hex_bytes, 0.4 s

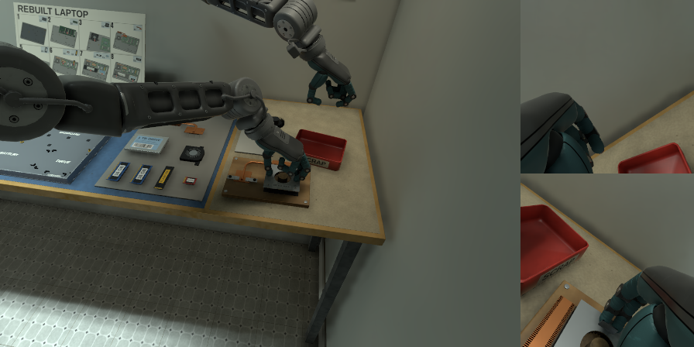R 75 489 520, 1 100 0, 99 -1 -15, 49, tips 14 15 124, 23 79 125, 6 79 125, -10 41 57. L 186 384 658, 1 100 0, -99 1 11, 21, tips 17 -22 106, 17 -72 108, 6 -43 75, -10 -40 66. Base. Camera 533, 3 69 73, 100 -4 0

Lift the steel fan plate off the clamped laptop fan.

7FF81679E7D07FF802A42800800800800800800800800800800800800800800800800800800C7F800800800800800800800800800800800800800800800
